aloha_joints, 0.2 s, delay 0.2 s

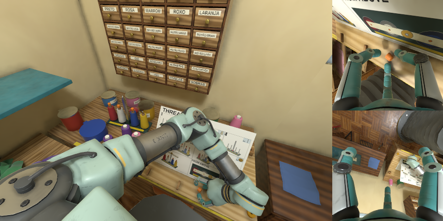R joints 154 56 -113 103 -111 150 76, 336 -340 1405, 0 0 -100, 0 100 0, 142, tips 0 -82 147, 71 41 147, -71 41 147. L joints 77 -5 -123 91 -141 116 27, 381 57 874, 8 57 -82, 80 -53 -29, 36, tips 0 26 147, 23 -13 146, -22 -13 146. Torso joints 491. Base. Camera 96 45 1536, 63 43 -65, 57 -82 0
[1.337, -0.086, -2.143, 1.589, -2.468, 2.025, 0.471, 0.25, 0.000, 0.026, 0.147, 0.023, -0.013, 0.146, -0.022, -0.013, 0.146, 2.694, 0.982, -1.973, 1.793, -1.932, 2.615, 1.332, 1.00, 0.000, -0.082, 0.147, 0.071, 0.041, 0.147, -0.071, 0.041, 0.147, 0.491, 0.000, 0.000, 0.000]

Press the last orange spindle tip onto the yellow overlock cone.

[1.335, -0.086, -2.145, 1.587, -2.469, 2.021, 0.472, 0.26, 0.000, 0.026, 0.147, 0.022, -0.013, 0.147, -0.023, -0.013, 0.147, 2.692, 0.981, -1.972, 1.792, -1.932, 2.614, 1.332, 1.00, 0.000, -0.082, 0.147, 0.071, 0.041, 0.147, -0.071, 0.041, 0.147, 0.491, 0.000, 0.000, 0.000]
